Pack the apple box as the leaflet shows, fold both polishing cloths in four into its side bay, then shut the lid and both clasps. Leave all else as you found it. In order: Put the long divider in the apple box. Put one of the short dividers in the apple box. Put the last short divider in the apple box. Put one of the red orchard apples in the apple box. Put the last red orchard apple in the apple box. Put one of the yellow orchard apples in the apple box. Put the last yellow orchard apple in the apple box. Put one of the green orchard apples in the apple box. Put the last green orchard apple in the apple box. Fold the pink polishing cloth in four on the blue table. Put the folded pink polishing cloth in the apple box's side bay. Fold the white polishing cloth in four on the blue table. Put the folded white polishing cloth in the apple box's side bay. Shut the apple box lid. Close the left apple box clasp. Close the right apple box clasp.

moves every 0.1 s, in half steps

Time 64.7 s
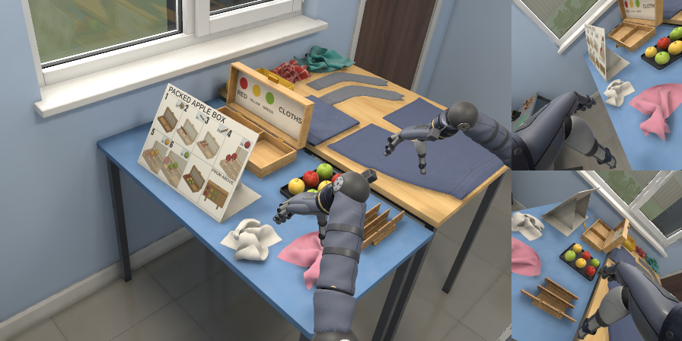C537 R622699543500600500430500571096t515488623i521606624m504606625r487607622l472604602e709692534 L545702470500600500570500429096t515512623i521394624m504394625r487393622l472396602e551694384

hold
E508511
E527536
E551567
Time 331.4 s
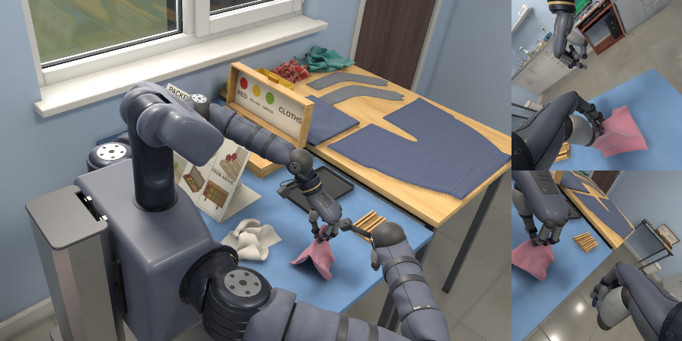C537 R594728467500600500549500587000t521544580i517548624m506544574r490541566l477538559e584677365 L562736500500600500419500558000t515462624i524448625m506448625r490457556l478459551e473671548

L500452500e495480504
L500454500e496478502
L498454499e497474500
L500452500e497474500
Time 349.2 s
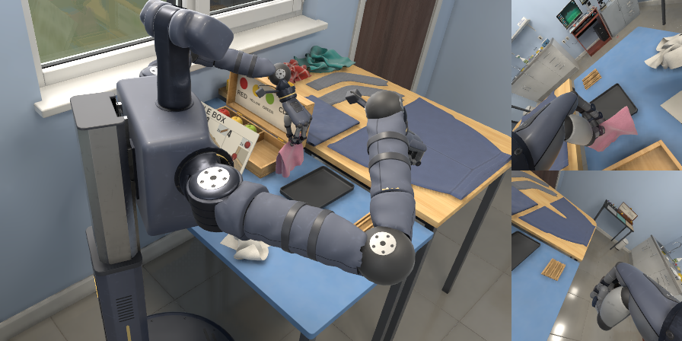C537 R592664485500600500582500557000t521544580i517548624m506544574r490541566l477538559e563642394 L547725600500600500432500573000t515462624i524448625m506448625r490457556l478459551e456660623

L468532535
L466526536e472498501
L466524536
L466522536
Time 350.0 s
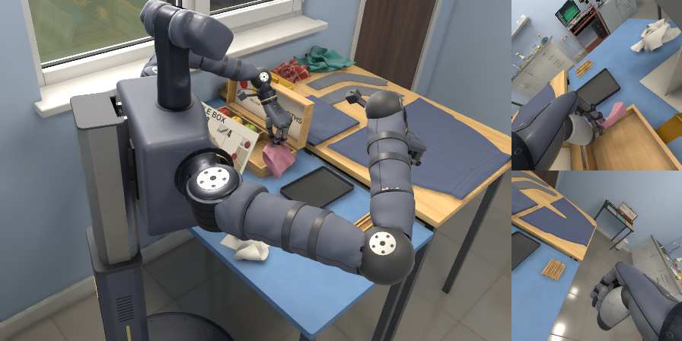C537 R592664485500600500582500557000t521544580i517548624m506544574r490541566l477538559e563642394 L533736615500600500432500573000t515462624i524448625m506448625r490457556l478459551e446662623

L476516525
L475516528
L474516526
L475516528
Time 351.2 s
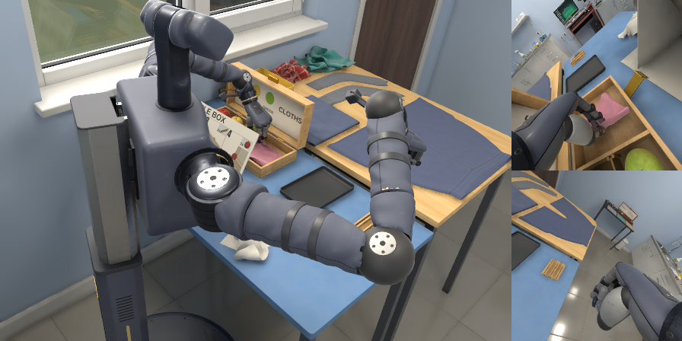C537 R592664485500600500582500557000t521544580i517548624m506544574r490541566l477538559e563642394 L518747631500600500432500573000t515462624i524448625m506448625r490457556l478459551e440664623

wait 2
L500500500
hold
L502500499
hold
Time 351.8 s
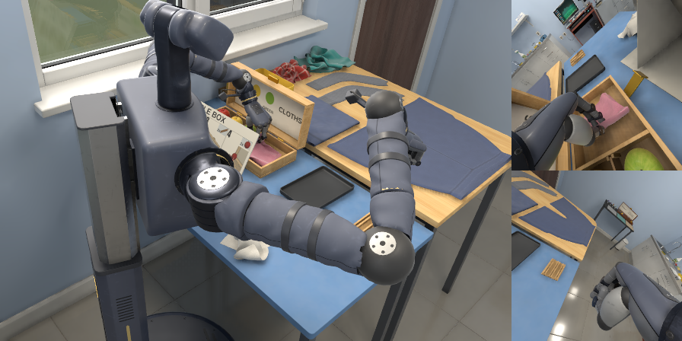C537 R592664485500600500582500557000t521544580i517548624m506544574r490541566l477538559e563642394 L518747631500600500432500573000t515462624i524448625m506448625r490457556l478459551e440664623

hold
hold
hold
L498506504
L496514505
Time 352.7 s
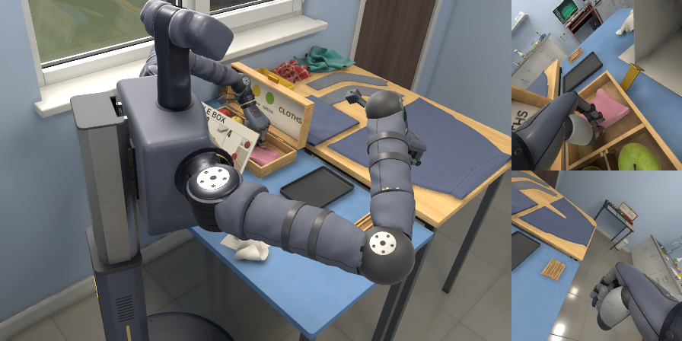C537 R592664485500600500582500557000t521544580i517548624m506544574r490541566l477538559e563642394 L517752632500600500432500573000t515462624i524448625m506448625r490457556l478459551e442665623

L497510502
hold
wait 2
Lt504464482i495516492m499515491
L500498500t502481492i498505497m500504496r500502504l500500502
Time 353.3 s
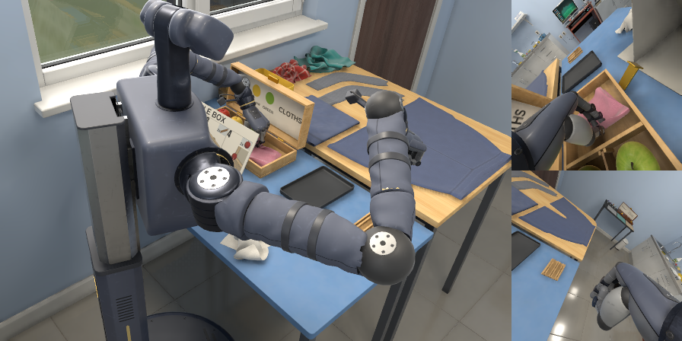C537 R592664485500600500582500557000t521544580i517548624m506544574r490541566l477538559e563642394 L517753633500600500432500573000t515462624i524448625m506448625r490457556l478459551e442665623

Lt500502499i499491500m501491500r501504505l501503505
Lt499509500i499486501m501487501r500501505l501502504
Lt499512501i499487500m500487501r500500503l500501503
Li499493500m500493501r500500502l500500502
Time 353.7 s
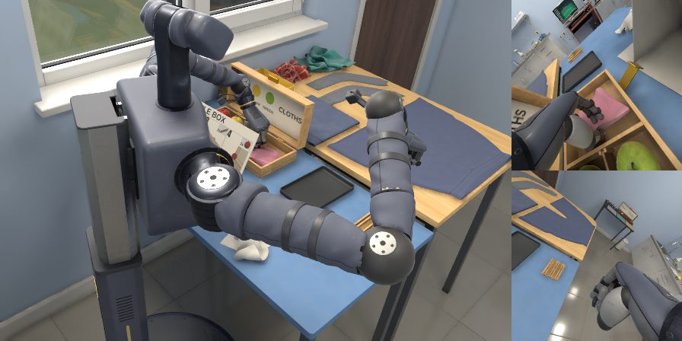C537 R592664485500600500582500557000t521544580i517548624m506544574r490541566l477538559e563642394 L517752633500600500432500573014t515467624i525438626m507438625r490460562l479461556e442665623

Lt500503500i499498500m500499500r500500502
Lr500500502l501500502
Li500501500r500500502
L502500499r500500502l500500502
hold
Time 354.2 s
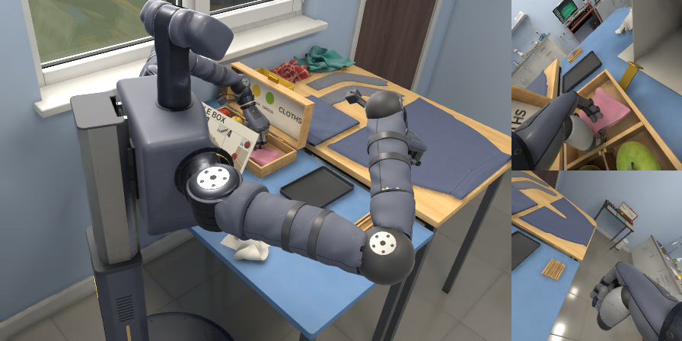C537 R592664485500600500582500557000t521544580i517548624m506544574r490541566l477538559e563642394 L517752632500600500432500573023t515472624i523435626m507434625r490460565l479461559e442665623

L502498499r500500501l500500501
hold
hold
L499496498
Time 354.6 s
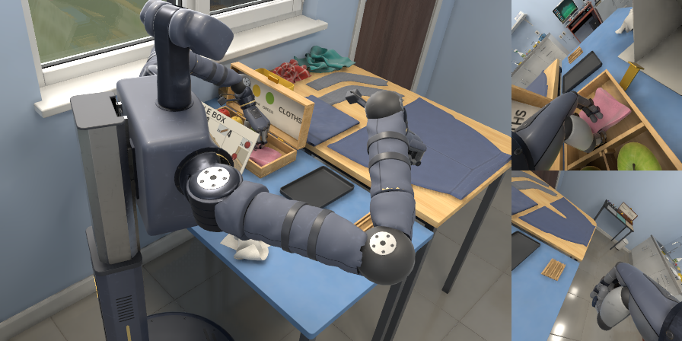C537 R592664485500600500582500557000t521544580i517548624m506544574r490541566l477538559e563642394 L517752632500600500432500573022t515472624i523435625m507435625r490460566l478461560e442665623

L499490498
L500482500
L500478500
L500478500
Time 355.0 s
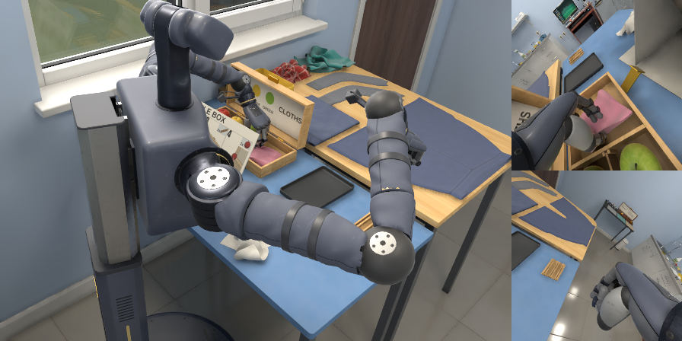C537 R592664485500600500582500557000t521544580i517548624m506544574r490541566l477538559e563642394 L517749632500600500432500573022t515472624i523435625m507435625r490460566l478461560e441664623

L500478500
L502474499
L502466496
L504458495
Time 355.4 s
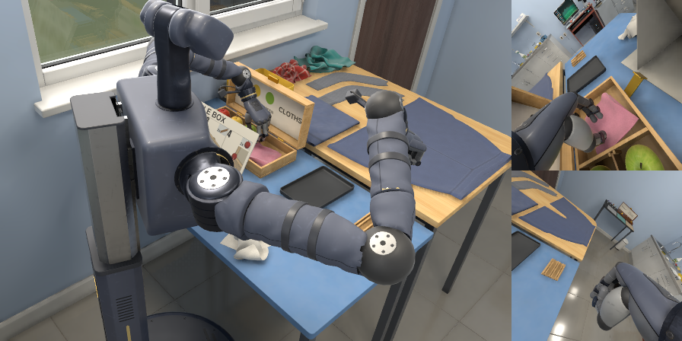C537 R592664485500600500582500557000t521544580i517548624m506544574r490541566l477538559e563642394 L517743632500600500432500573022t515472624i523435625m507435625r490460566l479461560e439662623

L507452493
L507448493
L506446491
L505458492
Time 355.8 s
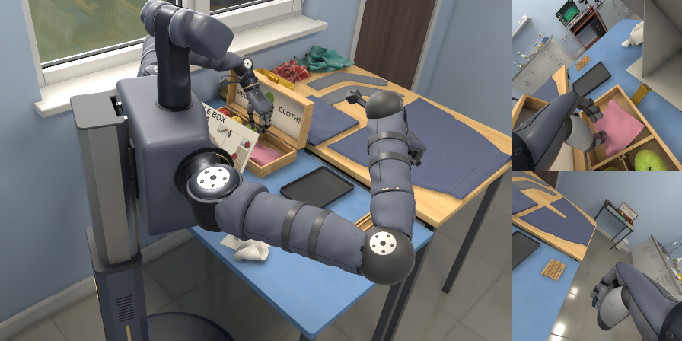C537 R592664485500600500582500557000t521544580i517548624m506544574r490541566l477538559e563642394 L519732630500600500432500573022t515472624i523435625m507435625r490460566l479461560e436659622

hold
L500496500
hold
hold
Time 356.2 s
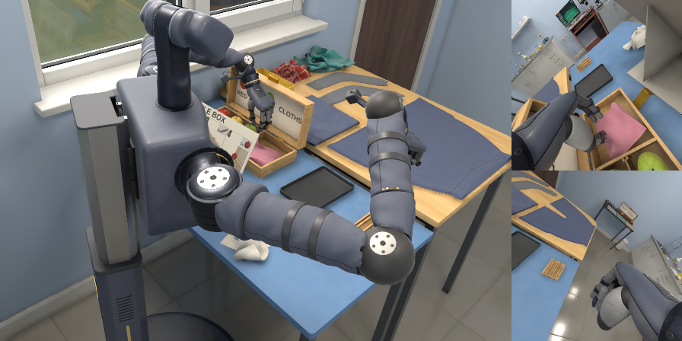C537 R592664485500600500582500557000t521544580i517548624m506544574r490541566l477538559e563642394 L519730630500600500432500573022t515472624i523435625m507435625r490460566l479461560e436659622

L503468493t500503500i500497500m500497500
L504436488500498500500
L505420485
L506422484
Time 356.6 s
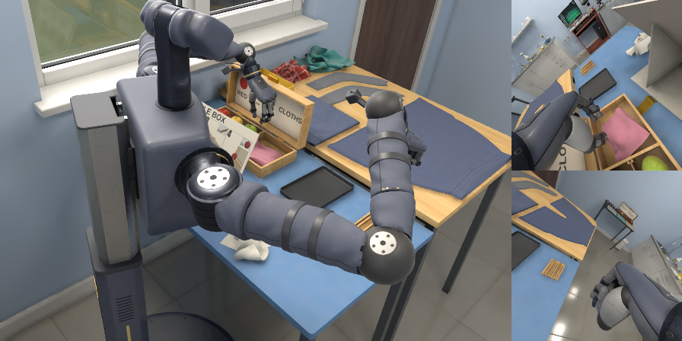C537 R592664485500600500582500557000t521544580i517548624m506544574r490541566l477538559e563642394 L520719628500600500431500573028t515475624i524432626m507432625r490460566l479461560e433657622

L507424486500498500500
L508426483
L511428476
L518432469500498500500
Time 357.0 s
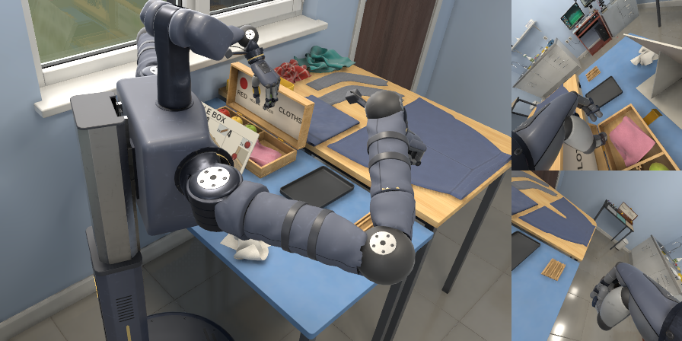C537 R592664485500600500582500557000t521544580i517548624m506544574r490541566l477538559e563642394 L521704625500600500431500572028t515475624i524432626m507432625r490460566l479461560e432655622

L524438463500496500500
Re499500498 L528440458498494501500e517486504
L530440457
L530440457500496500500
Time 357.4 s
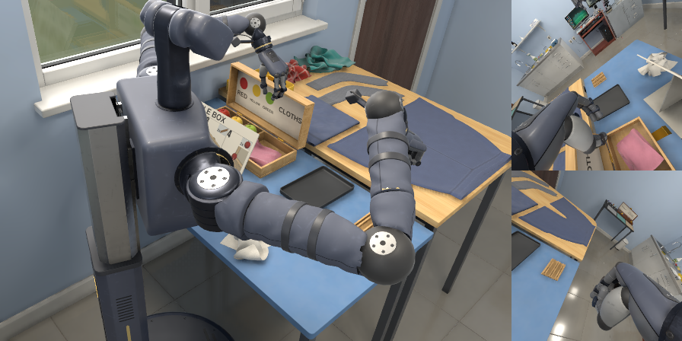C537 R592664485500600500582500557000t521544580i517548624m506544574r490541566l477538559e563642394 L527689616500600500428500570028t515475624i524432626m507432625r490460566l479461560e436652623

L529444456500494500500
L529446453
L532454449500496500500
L535462444
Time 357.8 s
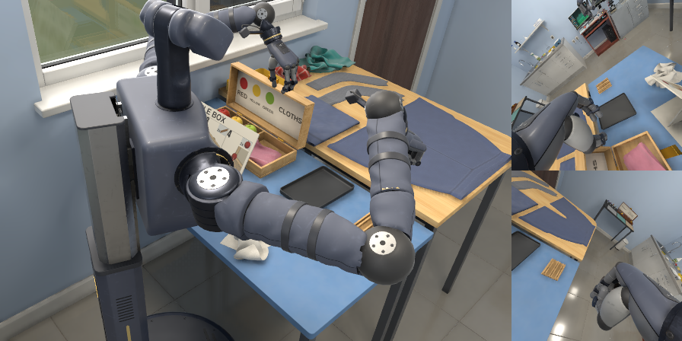C537 R592664485500600500582500557000t521544580i517548624m506544574r490541566l477538559e563642394 L534678605500600500426500567028t515475624i524432626m507432625r490460566l479461560e442650624

L538470440500498500500
L538474438500498500500
L537476436499498498500e542484499
L537476436499496498500e546480497
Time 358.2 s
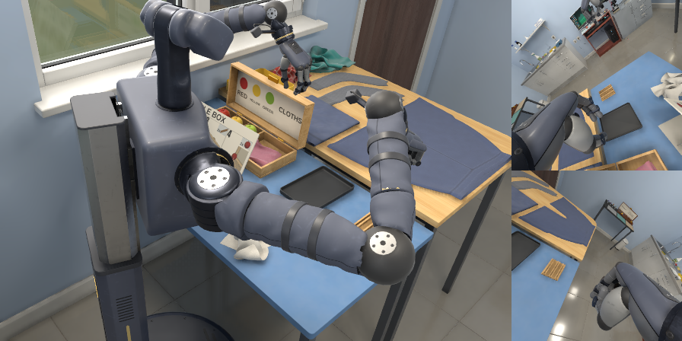C537 R592664485500600500582500557000t521544580i517548624m506544574r490541566l477538559e563642394 L542672592500600500425500566028t515475624i524432626m507432625r490460566l479461560e452648624

L537476436e547482496
L537476436500498500500e551480494
L537476436500498500500
L537476436500498500500
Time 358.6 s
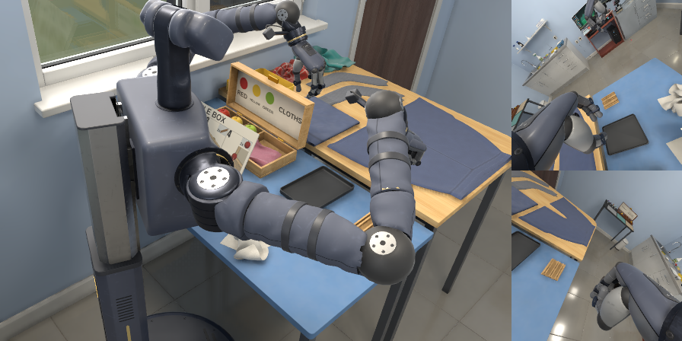C537 R592664485500600500582500557000t521544580i517548624m506544574r490541566l477538559e563642394 L550667578500600500423500564028t515475624i524432626m507432625r490460566l479461560e463643622

L537476436500498500500
L535476440499498498500
L521486463499498498500
L506496487
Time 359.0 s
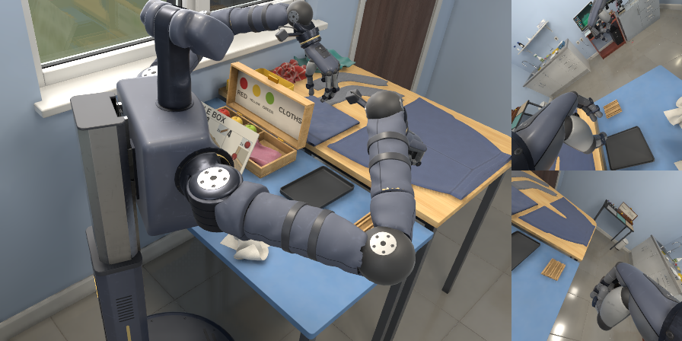C537 R592664485500600500582500557000t521544580i517548624m506544574r490541566l477538559e563642394 L557662566500600500422500563028t515475624i524432626m507432625r490460566l479461560e474640619

hold
hold
hold
L502500499
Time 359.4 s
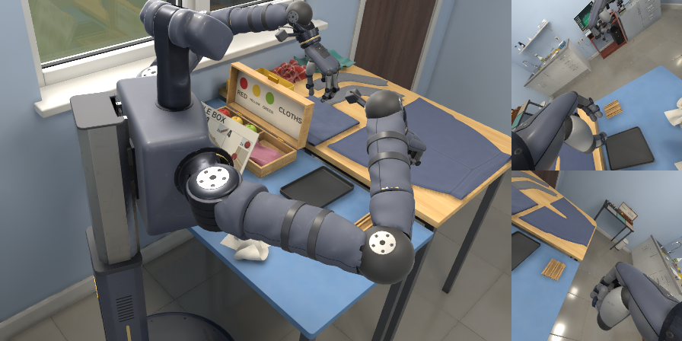C537 R592664485500600500582500557000t521544580i517548624m506544574r490541566l477538559e563642394 L557662566500600500422500563028t515475624i524432626m507432625r490460566l479461560e474640619

B500500502
B500500507
B499500515
B498500524
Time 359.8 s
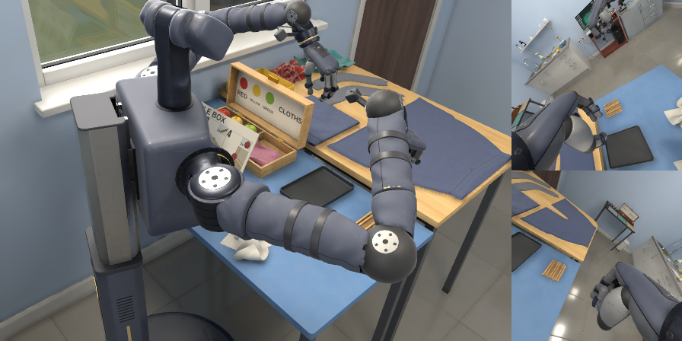C537 R592664487500600500581500559000t521544580i517548624m506544574r490541566l477538559e565642396 L555662568500600500421500561028t515475624i524432626m507432626r490460566l479461560e471640620

L497498502 B498500532
L497498502 B498500540
R499500503 B498500546
L499500503 B497500553
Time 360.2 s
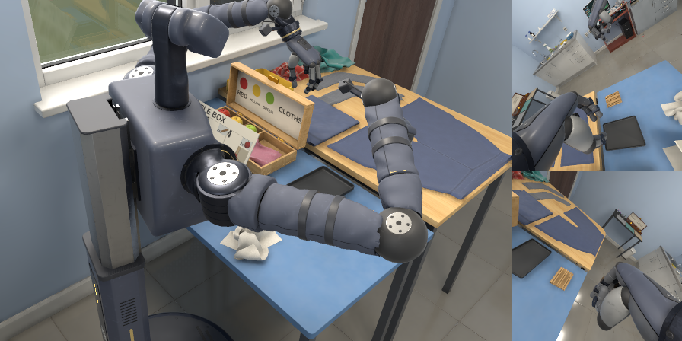C537 R589664503500600500574500567000t521544580i517548624m506544574r490541566l477538559e573642409 L544662579500600500415500552028t515475624i524432626m507432625r490460566l479461560e455640620

R499500503 B497500559
B496500565
B496500569
R498498501 B496500574
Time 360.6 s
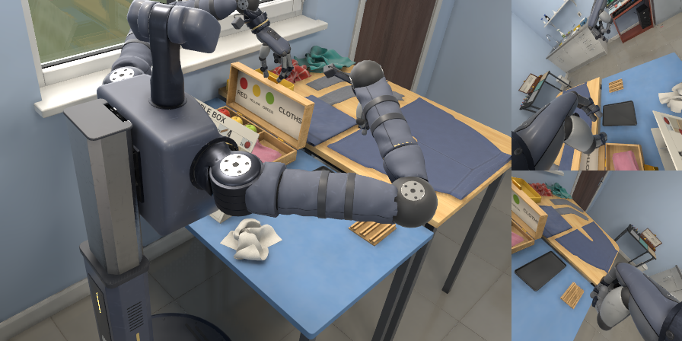C537 R582664527500600500560500580000t521544580i517548624m506544574r490541566l477538559e584642432 L523662593500600500406500535028t515475624i524432626m507432625r490460566l479461560e427640617

L498500499 B496500578
B495500580
L498500500 B495500582
B496500584
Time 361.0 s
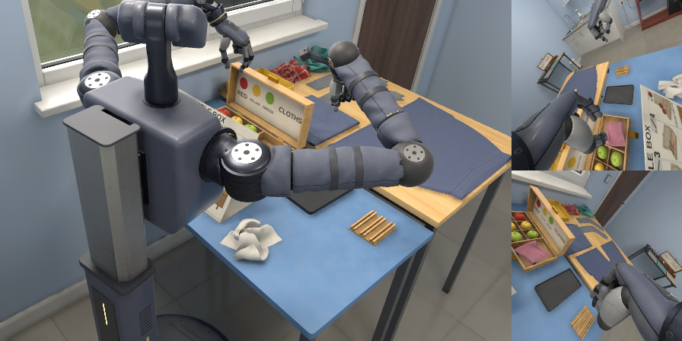C537 R566664555500600500539500592000t521544580i517548624m506544574r490541566l477538559e590642463 L493662605500600500401500512028t515475624i524432626m507432626r490460566l479461560e394640605

B496500585
B495500584
B495500583
B495500581
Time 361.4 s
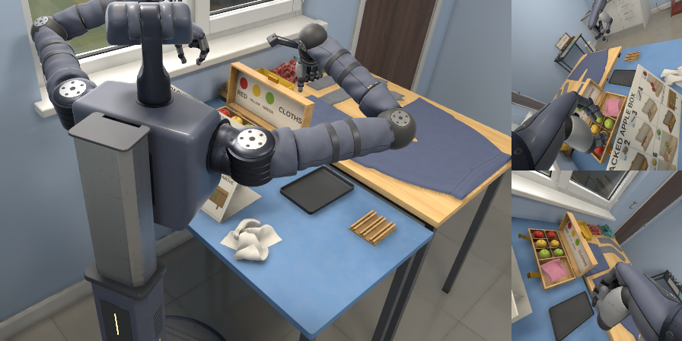C537 R543664579500600500515500599000t521544580i517548624m506544574r490541566l477538559e589642497 L459662609500600500401500487028t515475624i524432626m507432625r490460566l479461560e364640585

B495500578
B496500574
B496500570
B496500565
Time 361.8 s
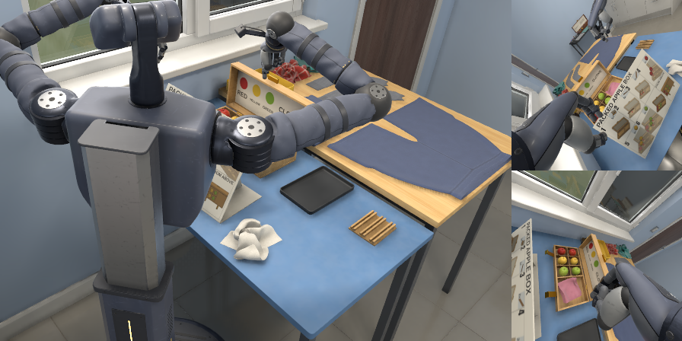C537 R517664595500600500492500600000t521544580i517548624m506544574r490541566l477538559e581642525 L429662606500600500406500465028t515475624i524432626m507432625r490460566l479461560e342640561

B497500559
B497500553
R503500499 B497500546
L503500499 B498500539
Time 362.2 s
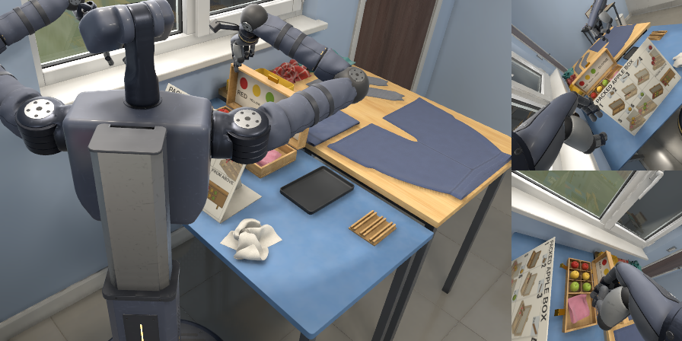C537 R497664603500600500476500597000t521544580i517548624m506544574r490541566l477538559e572642544 L408662599500600500413500450028t515475624i524432626m507432626r490460566l479461560e330640541

B498500532
L503500502 B498500524
B499500516
R504500498 L503500500
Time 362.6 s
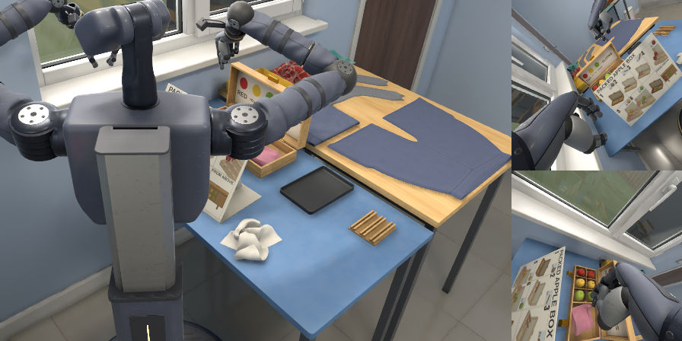C537 R487664606500600500469500595000t521544580i517548624m506544574r490541566l477538559e566642553 L399662595500600500418500443028t515475624i524432626m507432625r490460566l479461560e325640531

B495500501
B484500499
B471500500
B458500501
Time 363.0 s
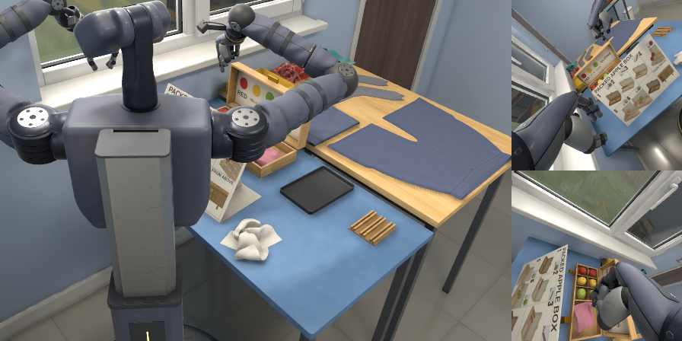C537 R489665601500600500469500595000t521544580i517548624m506544574r490541566l477538559e567642546 L400663591500600500417500444028t515475624i524432626m507432626r490460566l479461560e326640525

B448500501
B441500501
B439500501
B439500500
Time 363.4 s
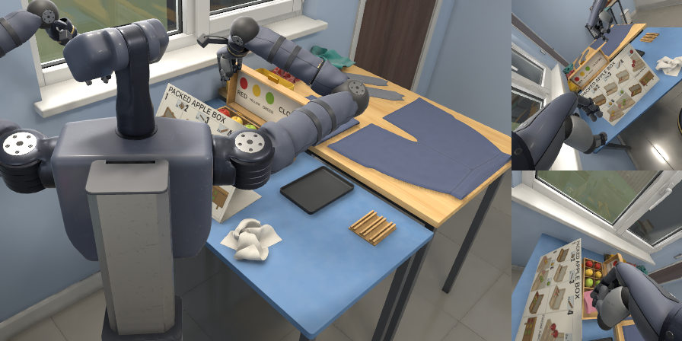C537 R491664575500600500469500595000t521544580i517548624m506544574r490541566l477538559e570642522 L403662565500600500417500444028t515475624i524432626m507432626r490460566l479461560e329640500

B443500500
B450500500
B461500500
B474500500
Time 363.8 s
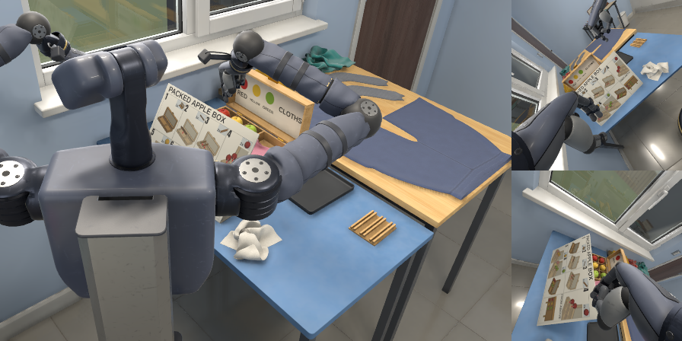C537 R493664554500600501469499595000t521544580i517548624m506544574r490541566l477538559e572642500 L405662544500600501417500444028t515475624i524432626m507432625r490460566l479461560e331640479

B488500500
B497500496
B500500487
B499500476
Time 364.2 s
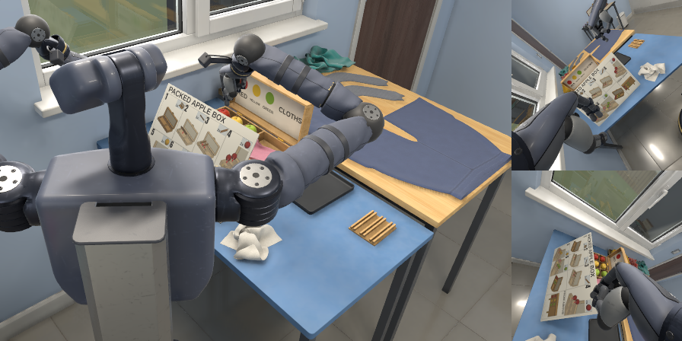C537 R495664550500600500470500595000t521544580i517548624m506544574r490541566l477538559e573642496 L407663541500600500417500444028t515475624i524432626m507432625r490460566l479461560e332640477

R504498495 L505496497 B498500467
B497500458
B496500450
R502500501 B496500443
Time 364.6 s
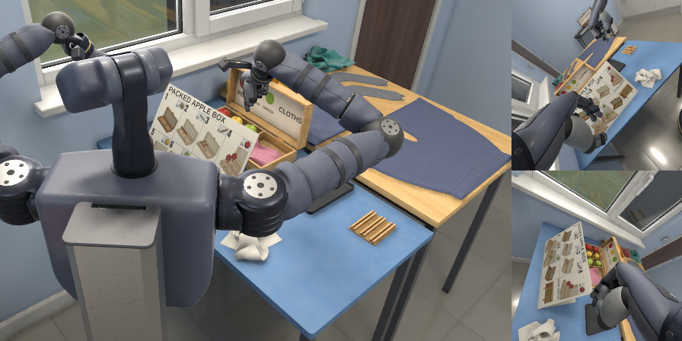C537 R511664543500600500481500598000t521544580i517548624m506544574r490541566l477538559e582642480 L422662544500600500411500455028t515475624i524432626m507432625r490460566l479461560e340640490

B496500437
R501500498 L503500499 B496500431
B495500426
B494500422
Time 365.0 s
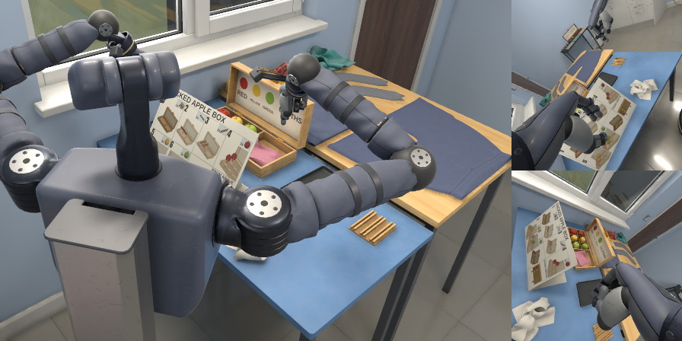C537 R535664528500600500502500600000t521544580i517548624m506544574r490541566l477538559e592642452 L448662547500600500404500474028t515475624i524432626m507432625r490460566l479461560e357640511

R501500498 B494500420
B494500419
B495500418
B495500419
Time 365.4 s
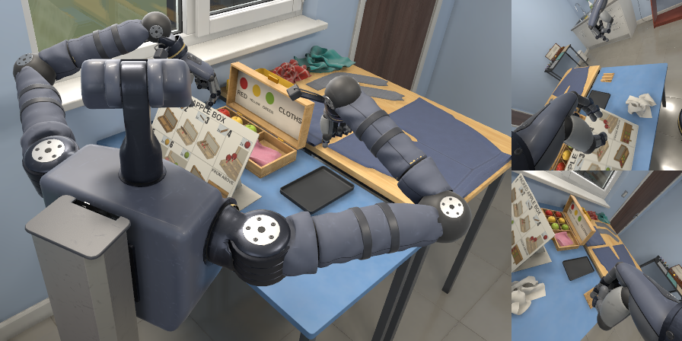C537 R559664503500600500526500597000t521544580i517548624m506544574r490541566l477538559e595642416 L480662543500600500400500498028t515475624i524432626m507432626r490460566l479461560e382640530

B494500422
B494500426
R498498498 B495500430
B496500435
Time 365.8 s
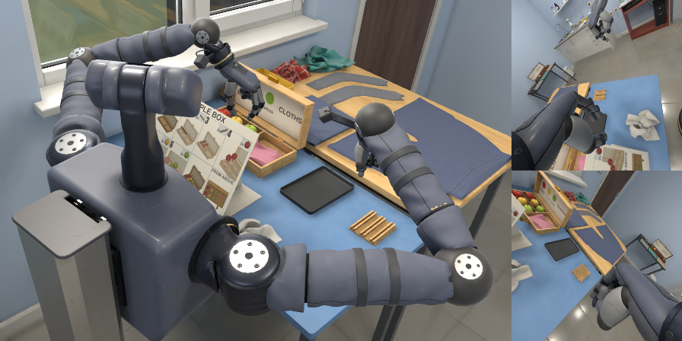C537 R575664476500600500547500588000t521544580i517548624m506544574r490541566l477538559e591642382 L507662532500600500402500520028t515475624i524432626m507432626r490460566l479461560e409640542

B496500442
B496500451
R498500502 B497500459
L496500501 B498500468
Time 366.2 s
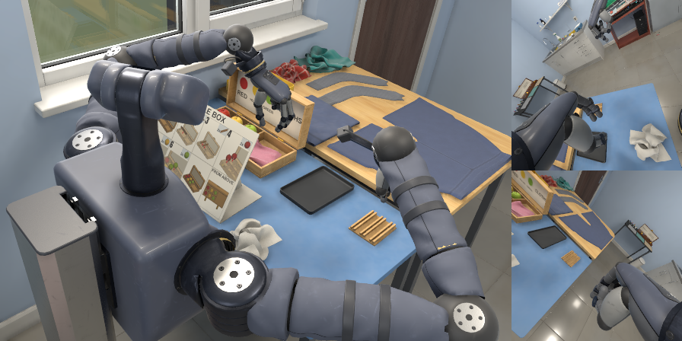C537 R582664455500600500560500580000t521544580i517548624m506544574r490541566l477538559e584642361 L524662522500600500406500535028t515475624i524432626m507432625r490460566l479461560e428640546

L497500503 B498500477
R499500502 B499500487
R497500503 L497500503
hold
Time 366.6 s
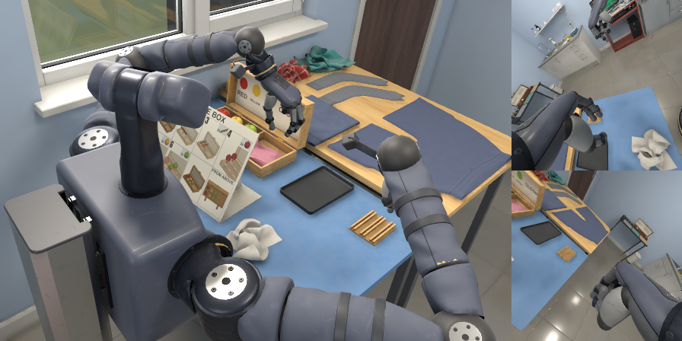C537 R584664449500600500564500577000t521544580i517548624m506544574r490541566l477538559e581642355 L528662518500600500408500539028t515475624i524432626m507432625r490460566l479461560e434640547

hold
hold
hold
hold
